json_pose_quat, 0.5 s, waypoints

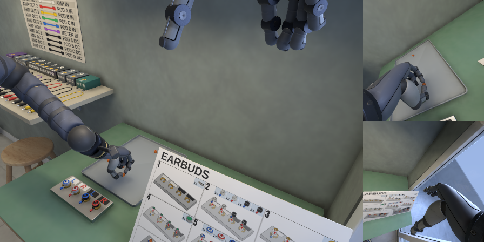R 480 -100 582, 0 0 -100, 100 0 0, 96, tips 15 -12 123, 21 106 124, 4 106 125, -13 107 122, -28 104 102. L 417 325 51, 7 -10 -99, -80 -60 0, 0, tips 18 -35 106, 19 -56 108, 7 -44 68, -10 -41 61, -21 -40 55. Base. Camera 350 -301 618, 34 80 -49, 93 -37 6
{"right": {"position": [0.480, -0.100, 0.582], "rotation": [0.000, -0.707, -0.707, 0.000], "gripper": 0.096, "thumb": [0.015, -0.012, 0.123], "index": [0.021, 0.106, 0.124], "middle": [0.004, 0.106, 0.125], "ring": [-0.013, 0.107, 0.122], "little": [-0.028, 0.104, 0.102]}, "left": {"position": [0.417, 0.325, 0.051], "rotation": [0.028, 0.894, -0.444, 0.055], "gripper": 0.000, "thumb": [0.018, -0.035, 0.106], "index": [0.019, -0.056, 0.108], "middle": [0.007, -0.044, 0.068], "ring": [-0.010, -0.041, 0.061], "little": [-0.021, -0.040, 0.055]}, "base": [0.000, 0.000, 0.000]}

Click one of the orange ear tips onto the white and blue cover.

{"left": {"position": [0.417, 0.328, 0.052], "rotation": [-0.048, 0.854, -0.513, -0.071], "thumb": [0.018, -0.037, 0.105], "index": [0.020, -0.053, 0.107], "middle": [0.007, -0.044, 0.069]}}
